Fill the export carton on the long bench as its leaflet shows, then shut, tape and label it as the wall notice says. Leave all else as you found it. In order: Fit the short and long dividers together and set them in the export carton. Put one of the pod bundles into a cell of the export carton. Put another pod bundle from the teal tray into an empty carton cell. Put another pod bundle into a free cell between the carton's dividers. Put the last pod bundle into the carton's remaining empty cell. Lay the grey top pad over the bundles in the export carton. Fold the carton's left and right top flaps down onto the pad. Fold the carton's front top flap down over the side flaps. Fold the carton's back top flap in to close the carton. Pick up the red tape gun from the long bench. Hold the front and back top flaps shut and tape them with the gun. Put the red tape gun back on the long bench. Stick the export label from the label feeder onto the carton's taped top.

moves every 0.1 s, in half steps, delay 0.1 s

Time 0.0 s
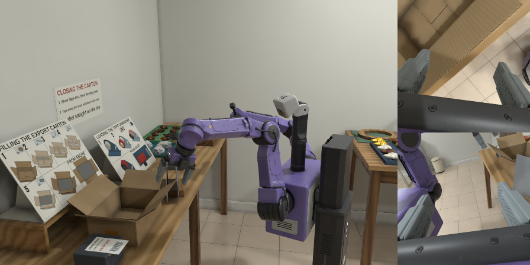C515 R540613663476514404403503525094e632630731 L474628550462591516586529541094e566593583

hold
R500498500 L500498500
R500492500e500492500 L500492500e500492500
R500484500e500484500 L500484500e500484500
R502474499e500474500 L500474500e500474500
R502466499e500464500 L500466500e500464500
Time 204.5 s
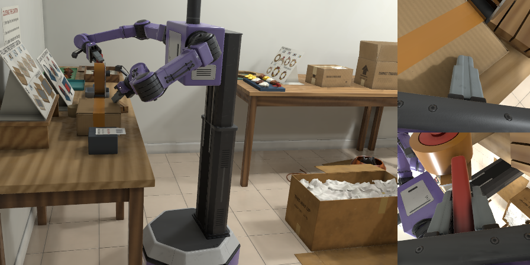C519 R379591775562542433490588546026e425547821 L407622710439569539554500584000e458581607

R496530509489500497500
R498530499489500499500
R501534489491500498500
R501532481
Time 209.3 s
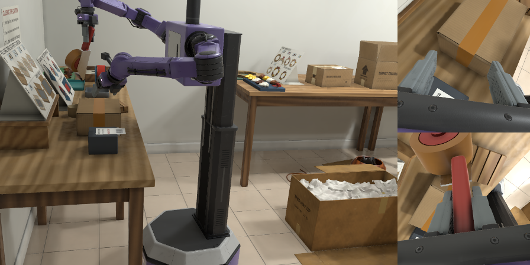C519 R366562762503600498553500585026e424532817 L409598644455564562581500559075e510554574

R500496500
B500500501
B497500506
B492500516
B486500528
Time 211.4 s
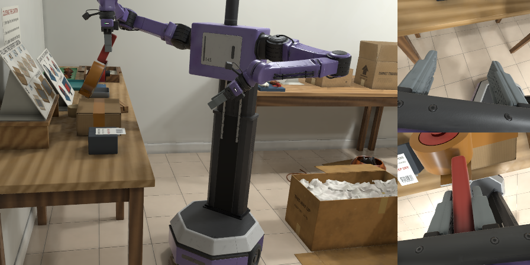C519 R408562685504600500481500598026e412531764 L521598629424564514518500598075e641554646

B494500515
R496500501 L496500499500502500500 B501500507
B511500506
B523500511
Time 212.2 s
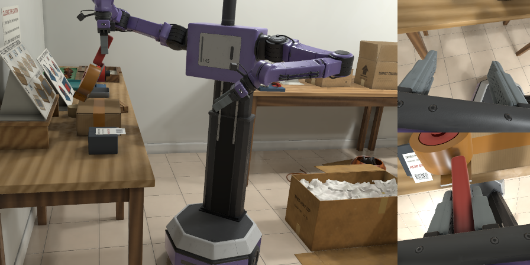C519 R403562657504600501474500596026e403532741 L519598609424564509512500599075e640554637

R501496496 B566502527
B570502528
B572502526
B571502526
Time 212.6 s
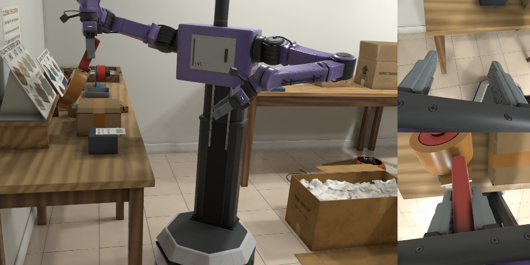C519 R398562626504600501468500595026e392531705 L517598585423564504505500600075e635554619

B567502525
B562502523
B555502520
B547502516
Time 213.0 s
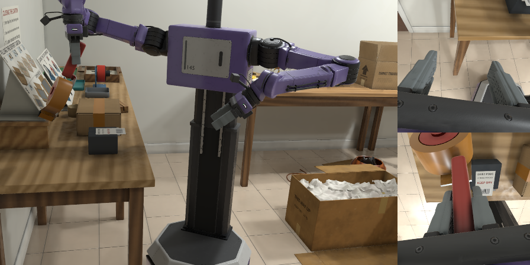C519 R395562589504600501461500592026e384531672 L517598558423564499498500600075e632554602

R501496506 B536502512
B525501507
B513501502
hold
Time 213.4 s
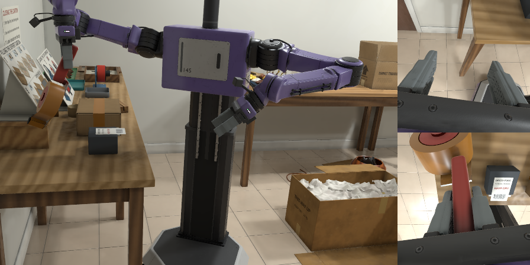C519 R394562578504600502459500591026e381532657 L517599549423564497496500600075e631554594

hold
hold
hold
hold
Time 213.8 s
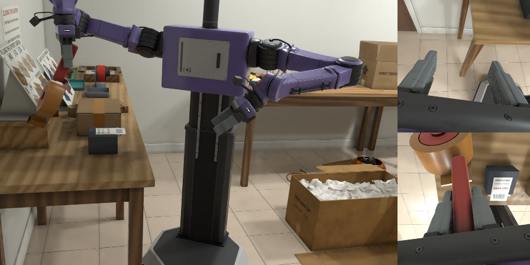C519 R394562579503600501459500591026e381532658 L517598550423564497496500600075e631554594

R486510495 B500500500
R470524495
R445544493
R427560488
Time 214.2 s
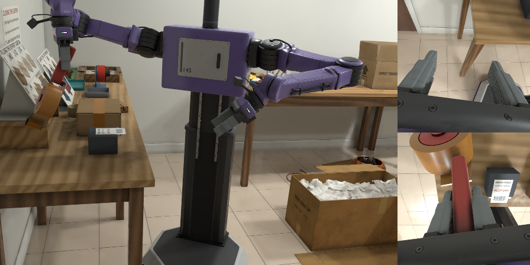C519 R391565578504600501459501591026e380533658 L517598550423564497496500600075e631554594

R411572481
R406580481500502502500
R415584482
R433582488
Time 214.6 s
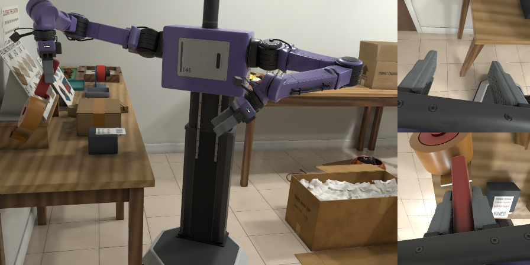C519 R376578575504600501459500591026e380536657 L517598550423564497496500600075e631554594

R459576494
R481564497
R496542499
hold
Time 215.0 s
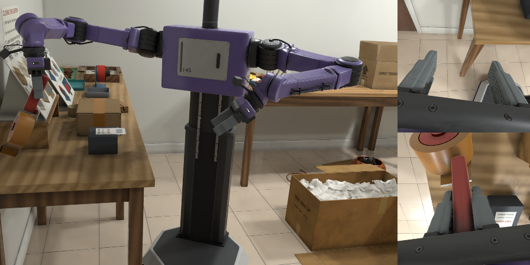C519 R371590574503600502459500591026e380539657 L517598550423564497496500600075e631554594

hold
hold
hold
R510512506494500510500
R523532511491500521500
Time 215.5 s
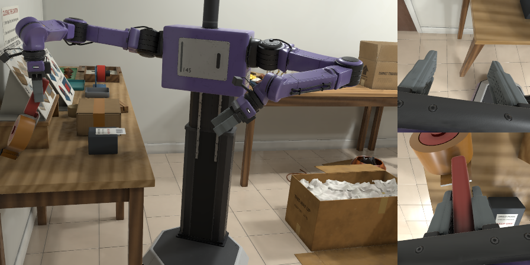C519 R371591574503600502460500591026e379540657 L517598550423564497496500600075e631554594

R540556519486500533500
R552570524484500541500
R558578524481500546500
R558580524479500549500
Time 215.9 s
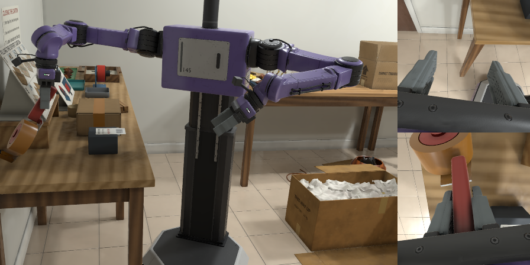C519 R377600577484599494460499592026e378544665 L517598550423564497496500600075e631554594

R555582521479500547500
R551584520479498547500
R544586518479498547500
R539590515477498549500
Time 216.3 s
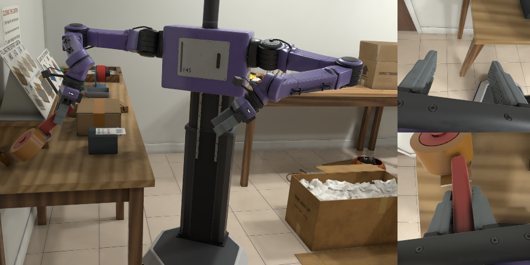C519 R385614580458589484461498592026e378547665 L517598550423564497496500600075e631554594

R532592511477498547500e504528435 Le500500502
R525594508478498545500e511532421
R518586506481498540500e516536416
R514576505484498535500e521540418
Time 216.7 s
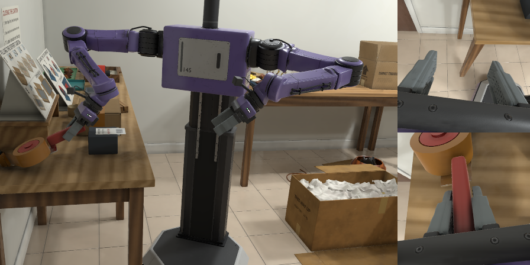C519 R390629582435572474461498592027e380551653 L517598550423564497496500600075e631554594

R511568503485498531500e525542421
R509564502487498528500
R509562502486498526500
R507554502487498522500
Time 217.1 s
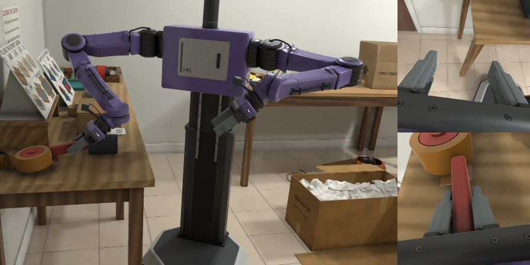C519 R391640583423556469461498592026e384558640 L517598550423564497496500600075e631554594

R507538502491498515500
hold
hold
hold
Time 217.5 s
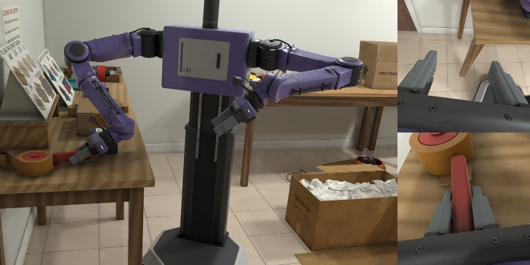C519 R392646583419547465461499592026e387561635 L517598550423564497496500600075e631554594

hold
R500500500502500500500
hold
hold
hold
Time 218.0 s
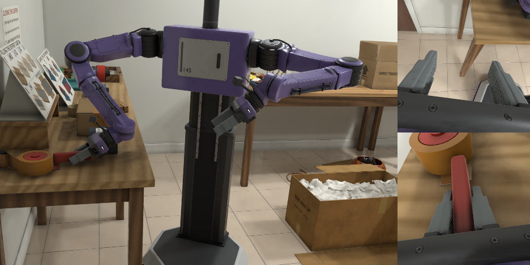C519 R392646583419547465460499592026e387561635 L517598550423564497496500600075e631554594

R500502500500500500521 L515496488500500500487
R500498500 L532492473500500500462
R500476500 L558486450
R502450500502500501500 L576482435500500500471
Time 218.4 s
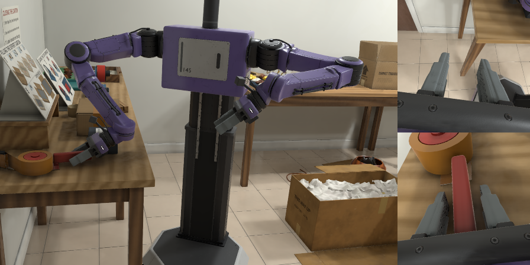C519 R392646583419547465460499592047e387561635 L521597546423564497496500600037e632553596

R516422496505494503500 L592478423
R537410491512486505496 L599476417500500500487
R572422482521474509500 L600476415
R606446471533462514496 L595476418
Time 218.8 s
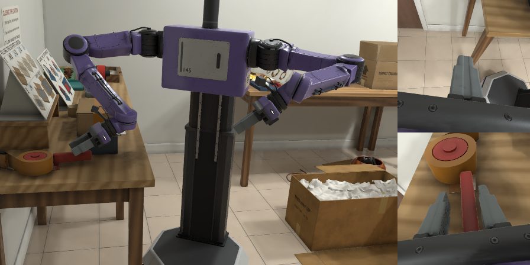C519 R397633582420547463455494589043e386553635 L536594534423564497496500600000e633552598

R637470463540450521500 L581480430
R653484459544444526497 L562486445
R659490460542442528500 L539492467
R659492461541442531496 L519496485
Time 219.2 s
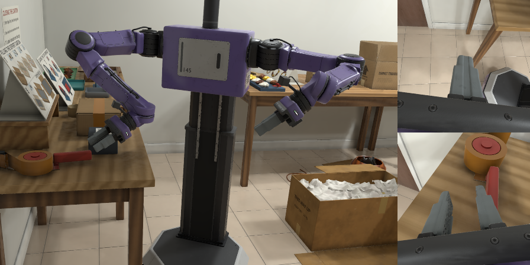C519 R420629576426547451434468569036e398549617 L547591524423564497496500600000e633551598

R659492461539440533500
R661492461539440533497
R661492459538440536500 L500500500
R663492460536442536500
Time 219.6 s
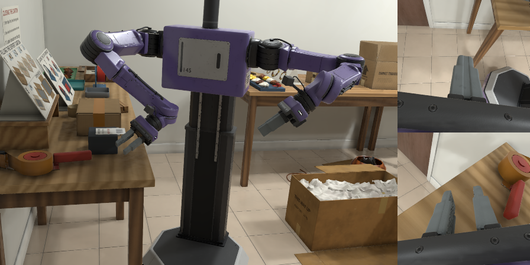C519 R445628570436546439426443535029e418547602 L548591523423564497496500600000e633551597

R663492460535442539500
R663492460533442541496e625500464
R663492460529442542500
R662492463528442545500
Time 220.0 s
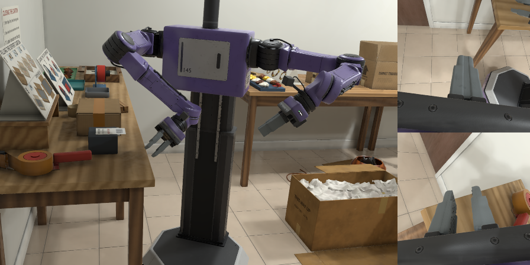C519 R472626563447545428436423500025e439546595 L548591523423564497496500600000e633552597

R662492463526442545500
R658492464524444545500
R652492465522446544500e585520501
R640494466519450541500e559538504 Le498498500
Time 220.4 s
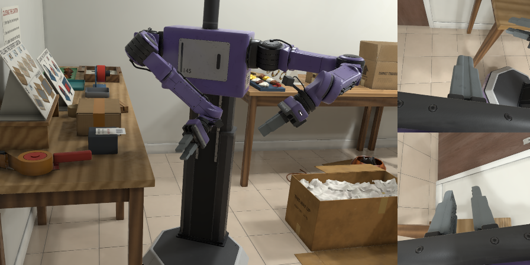C519 R497625557459543420462412472025e457547594 L548591523423564497496500600000e633552597

R615494473515458533500e538546505
R585496478509468527500e522544505
R550496487504480516500e511528503
R525498494502490508500
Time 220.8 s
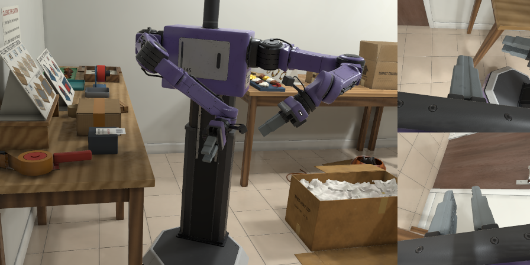C519 R514624553468542415485409460025e462553595 L548591523423564497496500600000e633551597

hold
hold
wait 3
R498500500
R496500499 L498498500
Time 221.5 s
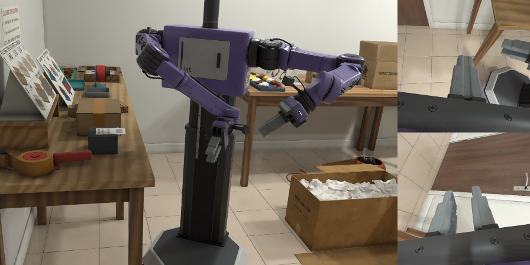C519 R515624553469542415486409460025e463554595 L548591523423564497496500600000e633551597

hold
hold
R498500500
hold
hold
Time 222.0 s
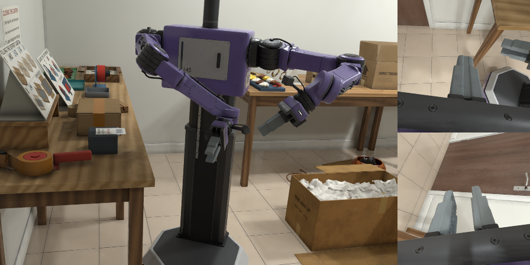C519 R514624553469542415486409460025e462554595 L548591523423564497496500600000e633551597

B499500498
B498500491
B495500481
R498500500 L498500500 B492500470
L496500501 B488500460
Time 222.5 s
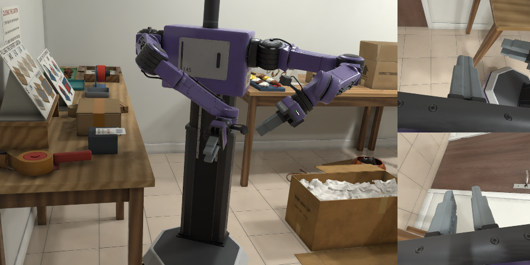C519 R511625554466542416484409461025e459554599 L544591523423564499499500600000e630551594

L496498501 B486501450
L496498501 B483501442
B481501435
R498500500 B479501429
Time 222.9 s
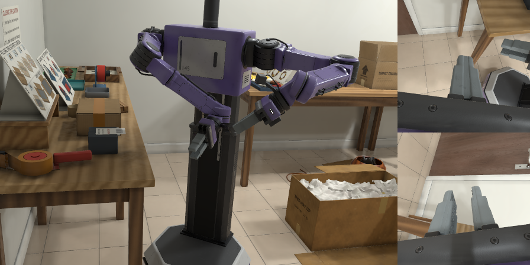C519 R496625562454542422479409463025e452554615 L524591526424564511514500599000e619551583

R499498502 B478502423
L499500502 B477502418
B476502416
R498500500 B476502415
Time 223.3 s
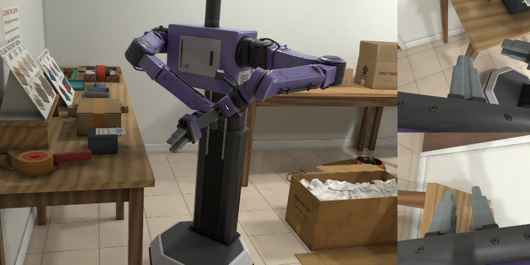C519 R477625577438542434471409469025e445554639 L496591536428564527535500594000e600551570

B476502415
B476502415
B476502418
B477502421
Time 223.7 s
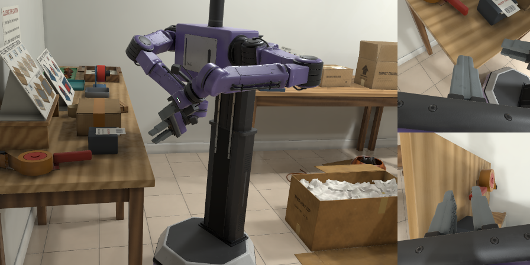C519 R460625598424542451464409477025e444554666 L469591554437564544557500582000e578551561

L500498500 B478502426
B480502432
R502500500 B483501439
L501500498 B485501447
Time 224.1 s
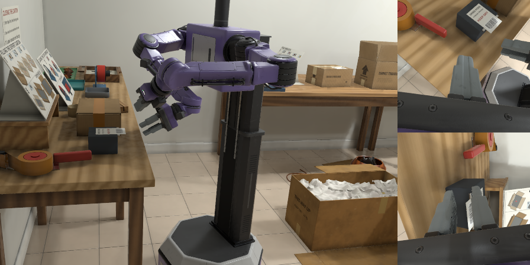C519 R450625619416542467461409485025e448554688 L450591574447564556573500569000e559551559

B487501455
B490501464
B493501475
R501500498 L501500498 B496501485
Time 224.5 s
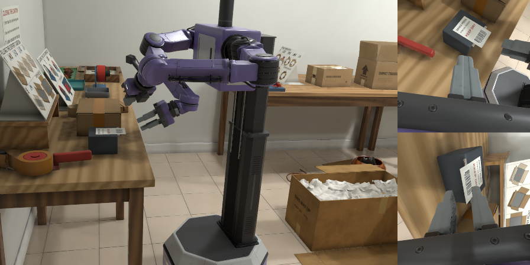C519 R447624633412542478459409490025e452554699 L440591588455564562581500559000e549551559

hold
L503500497
hold
hold
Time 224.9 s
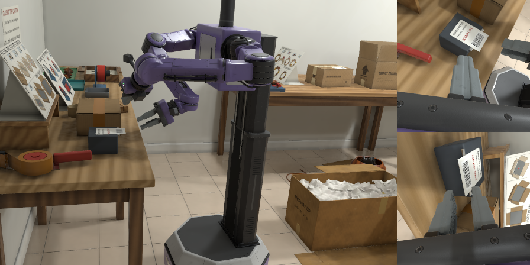C519 R446625633412542479459409490025e453554700 L440591589455564562581500558000e548551559

hold
R489508497e496518507 B500500500
R478516493e490532517
R467526492e490540519
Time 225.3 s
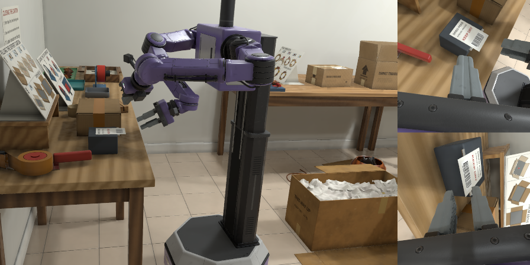C519 R445626633412542479459409490025e452556701 L440591589455564562581500558000e548551559

R463528493e492534517
R474522494e498526509
R485512498
hold
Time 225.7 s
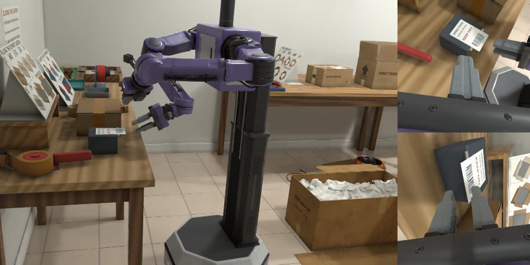C519 R441629632412542479459409490025e451561703 L440591589455564562581500558000e548551559

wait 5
R502498500
hold
hold
R487502497
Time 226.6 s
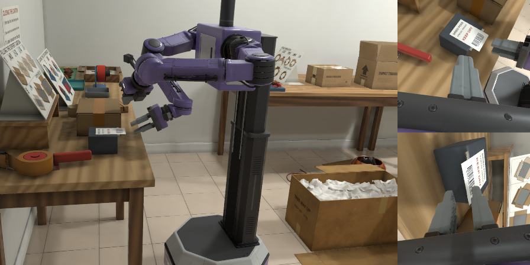C519 R441629632412542479459409490025e451561703 L440591589455564562581500558000e548551559

R474506494
R463508493
R463508493
R465506492
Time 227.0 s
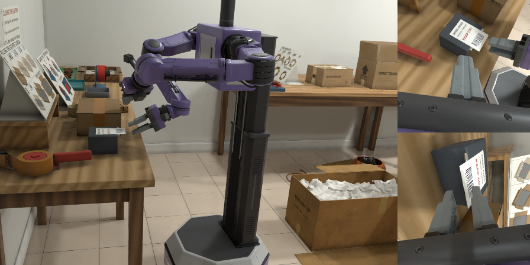C519 R437630631412542479459409490025e451562704 L440591589455564562581500558000e548551559

R469506493
R478504495
hold
hold
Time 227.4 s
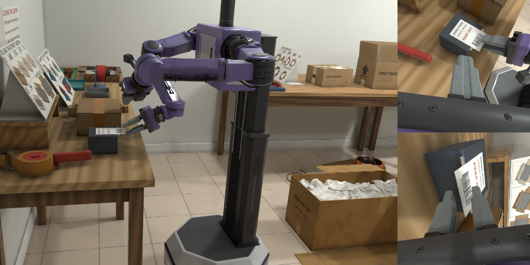C519 R432631630412542479459409490025e450563705 L440591589455564562581500558000e548551559

R500500500500500500495
hold
R500500500500500500495
hold
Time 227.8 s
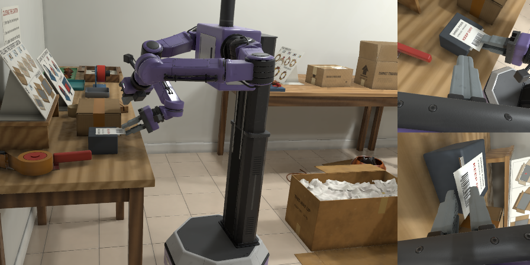C519 R432631630412542479459409490015e450563705 L440591589455564562581500558000e548551559

R500500500500500500495
hold
R500498500500500500497
hold
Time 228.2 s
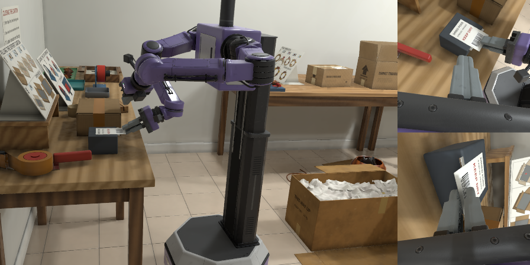C519 R432631630412542479459409490004e450563705 L440591589455564562581500558000e548551559

R500498500500500500497
R500500502
hold
hold
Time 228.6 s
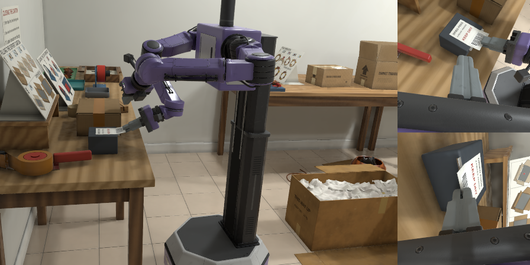C519 R432630629411541479460409490002e450563705 L440590589455564562581500558000e548551559

R509496502
R516482504500500498504 L499498502
R529468509 L492486517
R547456513501500496490 L486470535498502499500
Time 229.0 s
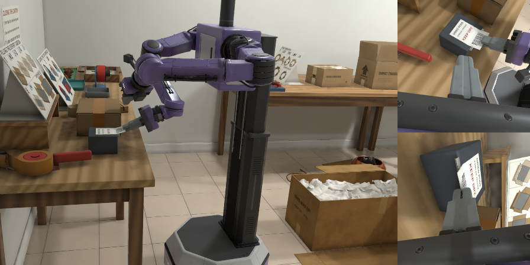C519 R432629630411541479460409491000e450561705 L440591589455564562581500558000e548551559

R555440515 L475448564496506499500
R554434517 L462438586495508497500
R540434529501490498500 L449440606495510497500
R518436545503480495500 L442448620495510497500
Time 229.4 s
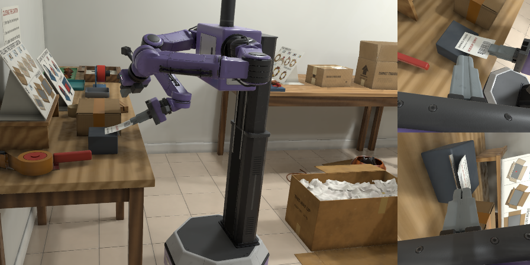C519 R441620632412543479459410490000e449552704 L436583599458566562583500556000e540550559

R480448569506464492500 L440462629493510498500
R450458587508452490500e415462676 L439474635493510498500
R425468602507440488500e421474733 L438486638493510498500e386502531
R416474608505434488500e448484767 L436494638493512498500
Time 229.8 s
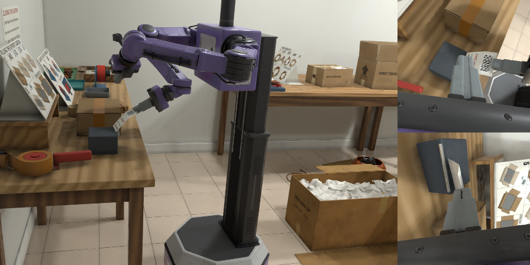C519 R438611642420547463458412478000e437545727 L426577619463569563586500551000e524549562

R415476610504432491500e487484782 L436504638493512498500
R417474610504432493500e528482773 L439510633495512497500
R419472611503430495500 L445524623495510497500
R421474613501430496500 L451536609496508499500
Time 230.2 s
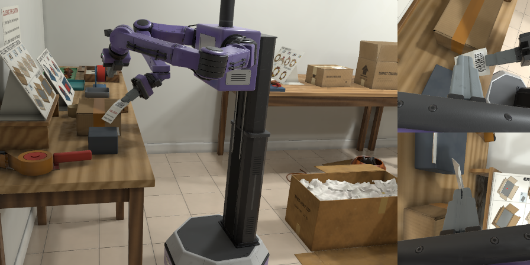C519 R422607662444553436466415459000e437542771 L414578643469572563590500544000e505549570

R421472613497430495500 L461546588496506499500
R419470611493430496500 L468554568
R415466610489430499500 L474560552498504500500
R413462613488432501500e529424509 L479566540500504500500
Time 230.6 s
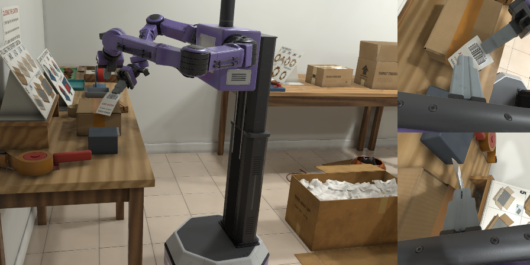C519 R410603679474552419483415451000e450532791 L408586656472573562591500541000e495552578

R412464615488434501500e509458494 L482570535500504500500
R416472616488436501500e490498486 L484572533
R424492606488440501500e467528467 L484572535498502499500
R435512585488446503500e456550458 L486572533498502499500
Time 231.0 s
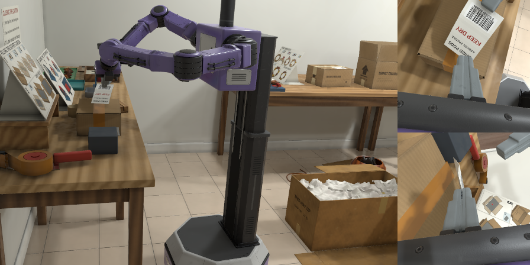C519 R397598697505545411500411455000e450528790 L406598662473574562592500539000e491556583

R458536546492462502500e455552454 L485568531
R480552509 L488562526498502500500
R496544491498492500500 L492542517
L498522509500502500500
